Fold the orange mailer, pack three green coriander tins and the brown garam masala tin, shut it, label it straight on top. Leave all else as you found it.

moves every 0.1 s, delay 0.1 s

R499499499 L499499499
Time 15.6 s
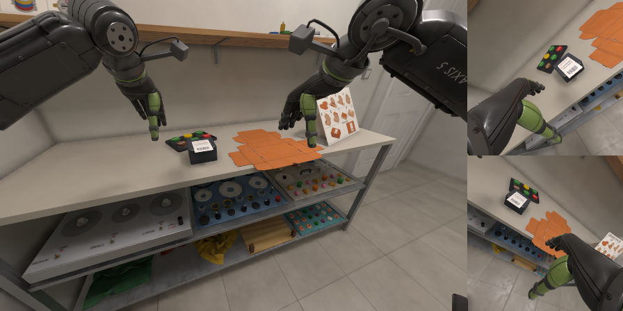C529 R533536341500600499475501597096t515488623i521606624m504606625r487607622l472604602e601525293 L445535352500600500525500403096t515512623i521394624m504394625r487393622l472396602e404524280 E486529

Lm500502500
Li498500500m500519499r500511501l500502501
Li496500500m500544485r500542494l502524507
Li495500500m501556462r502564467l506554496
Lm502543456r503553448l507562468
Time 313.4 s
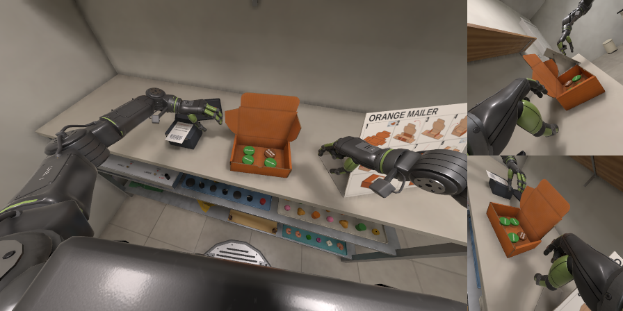C554 R569604318489597523457474587029t515516624i515577625m506543574r490541566l478539559e630555225 L472612371557582496418557505070t515496624i524410625m506410626r490460566l478461560e402577308 E508554

R475504513500506500500t500512500i500488500 L497500498501500500500t500488500i500512500m500512500
R465506520500509500500t500511500i500488500 Lt500489500i500511500
R460507523500511500500t500510500i500488500 Lt500496500i500502500m500502499
R457507524501513500500t500509500i501490500 L499499499t500498500i500502500m500502500
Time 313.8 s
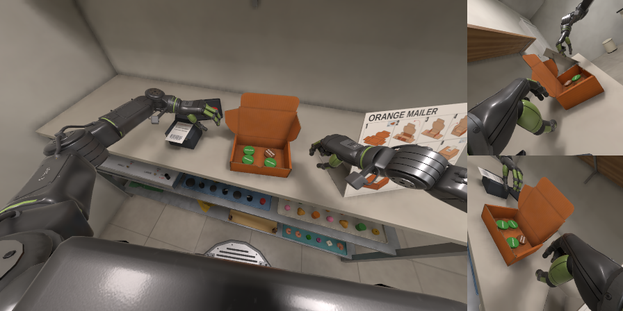C554 R560606323491597523464475590014t515526624i515567625m506543574r490541566l478539559e629561238 L471612371557582497418557505050t515486625i524421625m506421626r490460566l478461560e401577308 E508554

R456506523501515500500t500508500i500495500 Lt500497499i500503499m500504499
R456506522501517500500t500503500i500496500e462533565 Lt501489498i500507499m500508498r500500497l501499498
R456506522501518500500t500499500i500499500e453529563 Lt500497500i500502500m500502500r499500500l501500500
R456506523501518500500t500503499i501493498r500500499e446526558 Lt500502501i500498501m500498501r500500501
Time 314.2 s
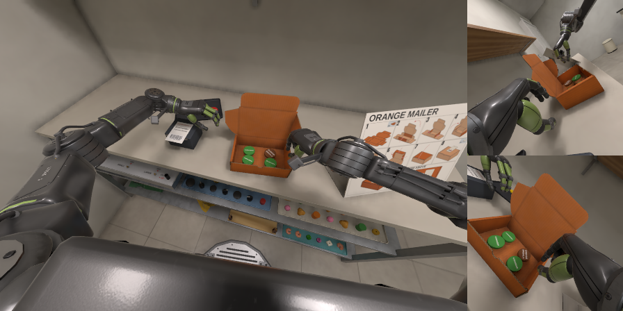C554 R542610334496597525484475595001t515535624i516559626m506543574r490541566l478539559e617576265 L471612371557582497418557505041t515481624i524424625m506425625r490460565l479461559e401577308 E508554

R457508522500518500500t500502500i500499500r500499500e442522551 Ll500500501
R464518519500516500500t500504499i500496499 Li500498500
R474528515500511499500t500507498i501494498m500500497r500500498l501500498
R488537510500506499500t500500501i500502500m500500501r500501500l501500500
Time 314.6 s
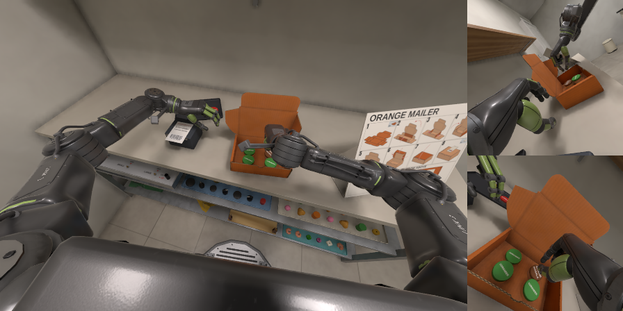C554 R525615344502597526510474596000t515537624i516555625m506543574r490540566l478539559e594586286 L471612371557582496418557505044t515483625i524423626m506423626r490460566l479461559e402577307 E508554

R498540506501502500500t500498501m500500501r500500501
R502535503e499511492
R502525502l500500501
R501512501
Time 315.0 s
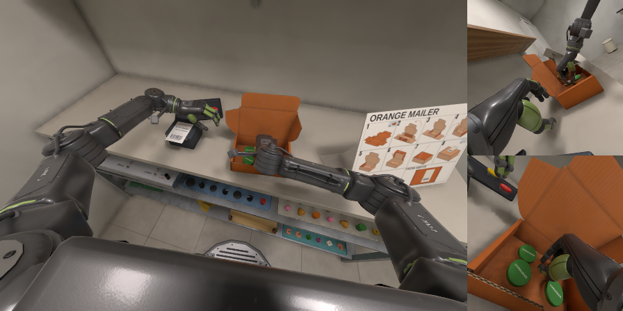C554 R521631347504597525515474595000t515537624i516557625m506543574r490540566l479539559e588594285 L471612371557582497418557505045t515483625i524423625m506423626r490460566l479461559e401577308 E508554

R500504500
hold
hold
hold
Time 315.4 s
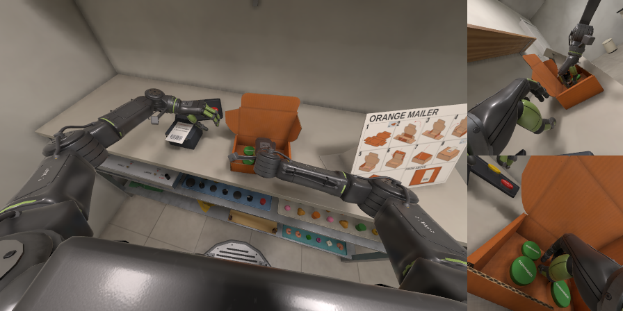C554 R521635348504597526514474595000t515537624i516557625m506543574r490540567l479539560e588595284 L471612371557582497418557505045t515483625i524423625m506423626r490460566l479461559e402577308 E508554

hold
R502499498
L502498498
R502499498
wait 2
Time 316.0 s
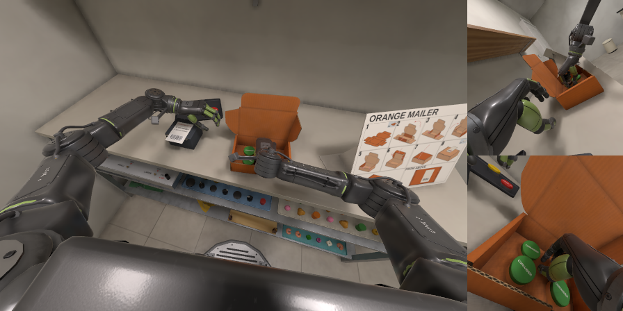C554 R522635348504597526514474595000t515537624i516557625m506543574r490540567l479539560e589595284 L472612371557582497418557505045t515483625i524423625m506423626r490460566l479461559e401577307 E508554

hold
R501500499
R501503499
R501506499
R500506499
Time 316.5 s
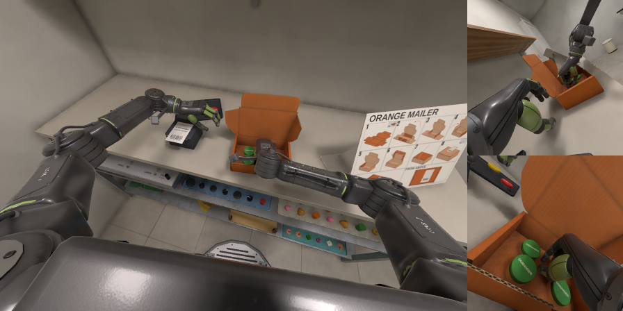C554 R522636348504597526514474595000t515537624i516557625m506543574r490540567l479539560e589595284 L472612371557582497418557505045t515483625i524423625m506423626r490460566l479461559e401577308 E508554

R501508499
R501510500
R502512500
R502513500t501495502 L501500501
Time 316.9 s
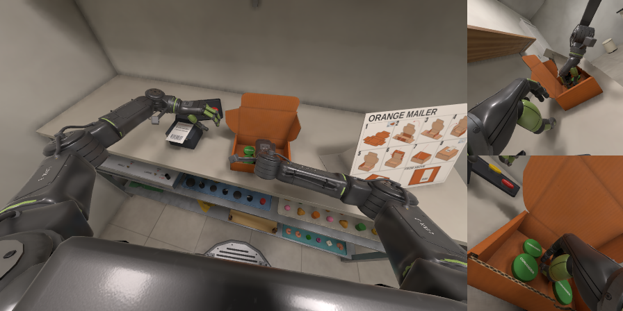C554 R521637349503596526514473595000t514540623i516557625m506543574r490540567l479539560e588596285 L472612371557582497418557505045t515483625i524423625m506423626r490460566l479461559e402577309 E508554

R503513501t502493503
Rt502492503
Rt503491503
Rt503490503
Rt504489503
R503515501t504488504 L505501506500500501500e507504503
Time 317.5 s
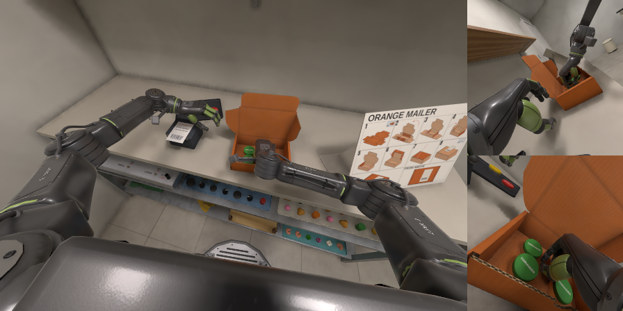C553 R521637349503596527514473595000t514541623i516557625m506543574r490540567l479539560e588596285 L472612372557582497418557505045t515483625i524423625m506423626r490460566l479461559e402577309 E508554

Rt504488504 L511503514500500503500e520506510
Rt504487504 L518505518500500505500
Rt505486504 L522503517500500506500
Rt505485504 L523502509501500506500
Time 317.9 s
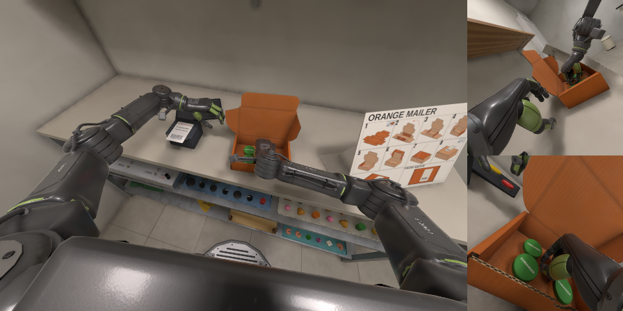C553 R521636349503596527514473595000t514541623i516557625m506543574r490540567l479539560e588596285 L477613377553584497416554505045t515483625i524423625m506423626r490460566l479461559e409578313 E508554

L521502497501499506500
Rt505484503 L514501487500496507500
L505499482500490508500
Rt505484503 L500497480500485508500
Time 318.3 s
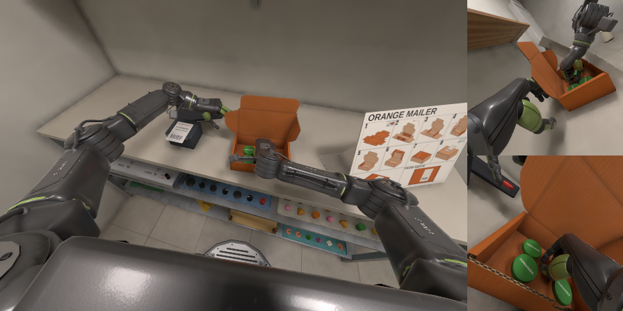C553 R521636349503596527514473595000t515539624i516557625m506543574r490540567l479539560e588596285 L483614375544590499410544502045t515483625i523423625m506423626r490460566l479461559e410577314 E508554

Rt505484503 L501497479499484508500
Rt505484504 L505497480498484508500
Rt505483504 L508496481498484508500
R502516499 L511496482498484507500i502498501e488471498
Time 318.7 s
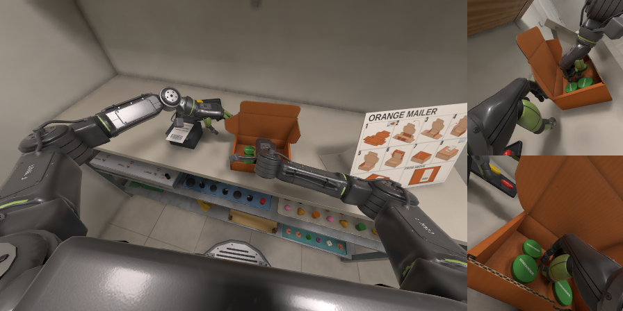C553 R522636349503596527514473595000t514538624i516557625m506543574r490540567l479539560e589596285 L484613367532594507408533478044t515483625i522425625m506423626r490460566l479461559e396572307 E508554

L513497484498483506500e493469501
Rt506482503 L515498485499483504500e498479502
L517499486500483501500i502496500e502495502
L519500490502484498500i502496500e503509501
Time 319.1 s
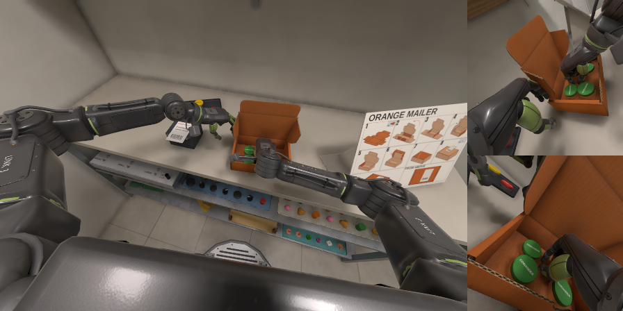C553 R522636349503596527514473595000t514538624i516557625m506543574r490540567l479539560e589596285 L488613360523597513415526454044t515483625i523425626m506423626r490460566l479461559e393561307 E508554

L520502493504485494500
L522503496507487491500i502496500
Rt507482504 L525503499508490491500m502497500
Rt508481504 L523501501507494493500m502496500
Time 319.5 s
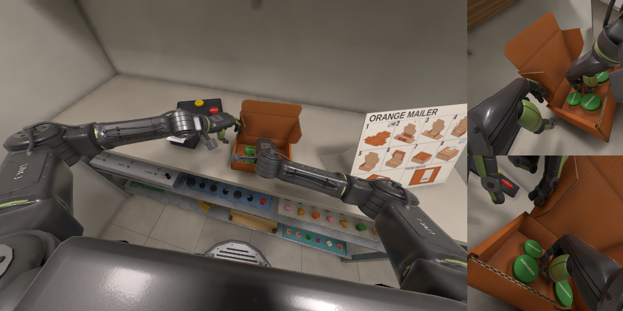C554 R523636349504596527515473595000t513539623i516557625m506543574r490540567l479539560e589596284 L495614358529592525431538439044t515483625i524424626m504425626r490460566l479461559e394570305 E508554

Rt509480504 L512501503505496497500m501498500
Rt508480504 L499500502500501502500i499501499
L486497500494505508500m502496500
Rt507479504 L477493500491508512500i498502500
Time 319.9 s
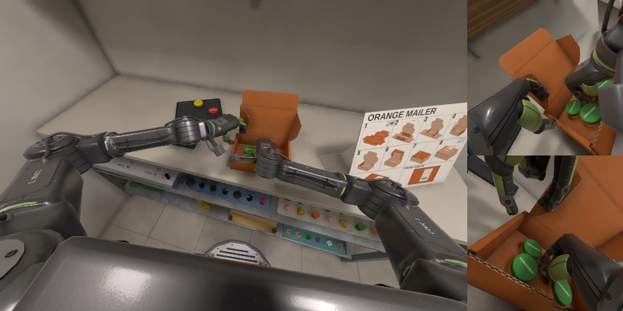C553 R522636350504596527515473595000t515539623i516557625m506543574r490540567l479539560e588596285 L497613358531591528433542439045t515483625i525421625m506424625r490460566l479461559e395577305 E508554

L473491500490509514500
L474489501492512510500m499500500
L479485505497515502500m499501500
Rt507479504 L482482510500516495500
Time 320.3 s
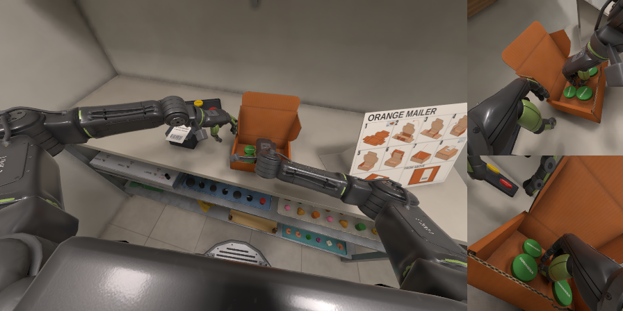C553 R522636350503596527515473595000t515539623i516557625m506543574r490540567l479539560e588596285 L486609356520597513419524447046t515483625i523423626m507421625r490460566l479461559e391560305 E508554

L483481513502517492500e491507491
Rt507478504 L483479513503519491500e495523492
L482479513503520491500e501525497
L484475518504523492500
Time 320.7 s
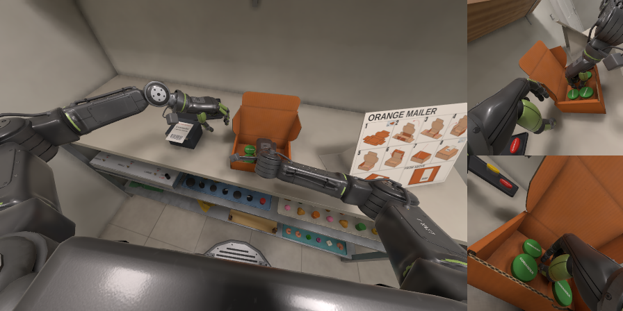C553 R522636350504596527515473595000t515539623i516557625m506543574r490540567l479539560e588596285 L479600361534594509411535470046t515483625i523423626m507422625r490460566l479461559e387562302 E508554

Rt507478504 L490471524505525494500
L504468531507523500500
L518469537509519508500
L530471537509515513500
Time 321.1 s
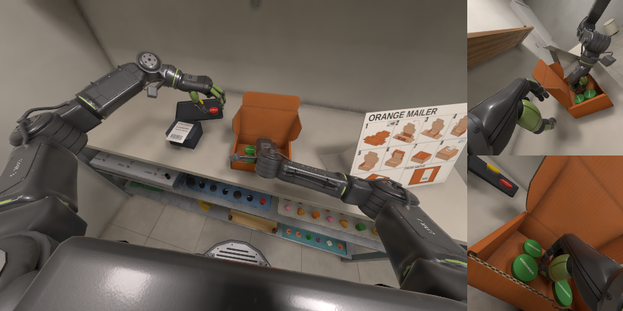C553 R522636350504596527515473595000t515538624i516557625m506543574r490540567l479539560e589596285 L478588372540591505409540504046t515483625i523423626m507422625r490460566l479461559e397565309 E508554

L537475532508512513500
Rt508478504 L544484518506507509500e556473520
L550493503504503505500
L552498495
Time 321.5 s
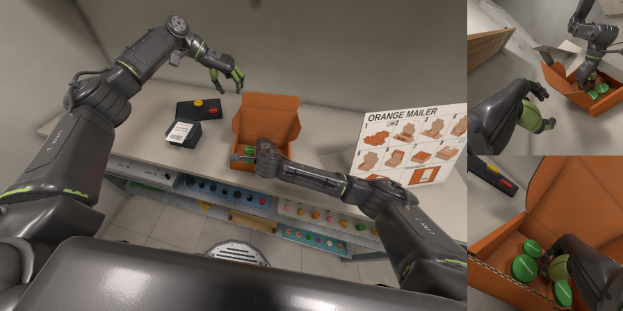C554 R522636349503596527515473595000t515538624i516557625m506543574r490540567l479539560e588596284 L494579382528596508406525522046t515483625i523423626m507422625r490460566l479461559e424553322 E508554

L550500491
Rt507478503 L538498485500501500500
Re498505498 L522497478500503501500e497498500
Rt506478503 L508497475501503501500
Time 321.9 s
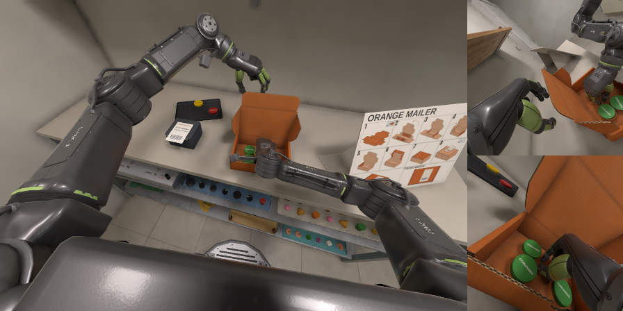C554 R522636350503596527515473595000t516538624i516557625m506543574r490540567l479539560e588596284 L513579377526596509406524524046t515483625i523423626m507422625r490460566l479461559e435552324 E508554

Rt505479504 L500497474501504501500
L498498475500504501500
L498499476500504501500
Rt505480504 L498501476500504502500i501500500
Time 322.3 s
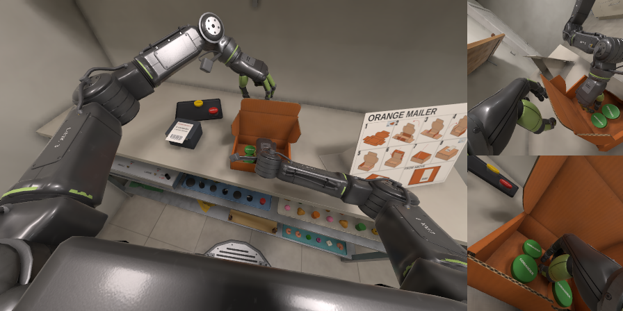C553 R522636350503596527515473595000t515538624i516557625m506543574r490540567l479539560e588596285 L514578366525597508407521529046t515483625i523423626m507422625r490460566l479461559e429552323 E508554

L497503475501505504500e489497498
L496505476501505504500e488496497
L496505476501505504500
Rt505480504 L496507476501505505500
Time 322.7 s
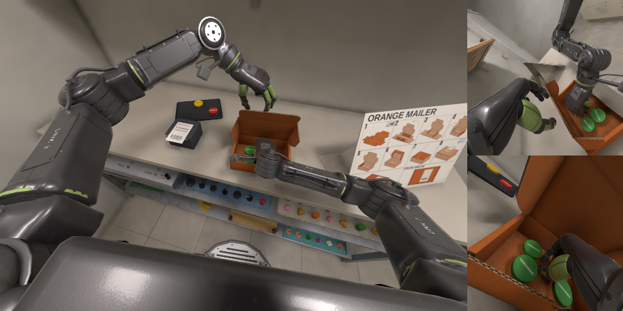C554 R522636349503596527515473595000t515538624i516557625m506543574r490540567l479539560e588596285 L513579356521597509408516536045t515483625i523423626m507422625r490460566l479461559e423551322 E508554

Rt504480504 L496509475502505507500
R499516497 L497513476503505510500
L498515479504504512500
L500520483504500514500i503498500
